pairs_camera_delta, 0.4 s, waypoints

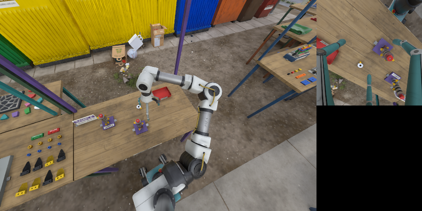R -70 28 803, 0 52 86, -87 42 -25, 153, tips 0 -83 200, 72 41 200, -72 41 200. Camera 952, 0 -52 -86

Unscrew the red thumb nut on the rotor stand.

position x=-31 y=+25 z=+3 rotation rx=+0.1 ry=+0.0 rz=+0.0 grip=-34 thumb thumb_x=+0 thumb_y=+19 thumb_z=+0 index index_x=-15 index_y=-9 index_z=+0 middle middle_x=+15 middle_y=-9 middle_z=+0
